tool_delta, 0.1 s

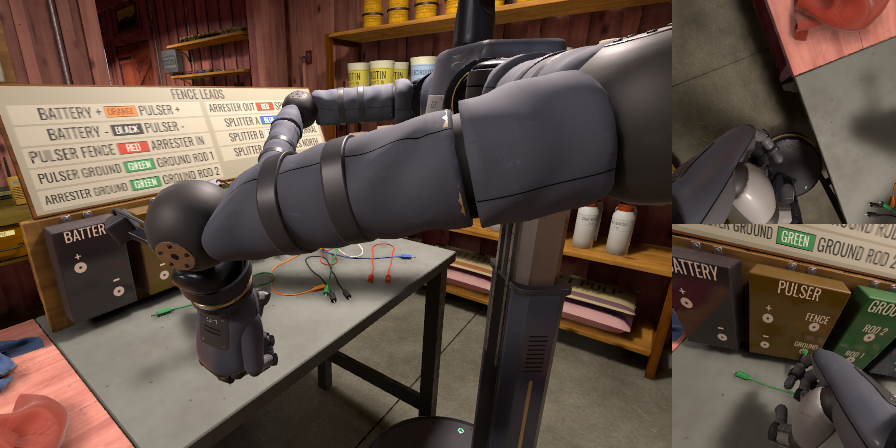R -284 344 782, -34 91 -25, -59 0 81, 11, tips 18 28 106, 17 66 108, 6 43 74, -10 40 66, -22 39 60. L -105 277 415, 28 48 83, 29 -87 41, 17, tips 17 -25 107, 17 -69 108, 7 -44 75, -10 -41 66, -21 -39 59. Base. Camera 471, -1 31 95, 100 2 0

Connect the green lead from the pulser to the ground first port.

R525530537500500500501t500500500i500500500m500500500r500500499l500500500 L500500500500500500499t500500500i500500500m500500500r500500500l500500499 B500500500
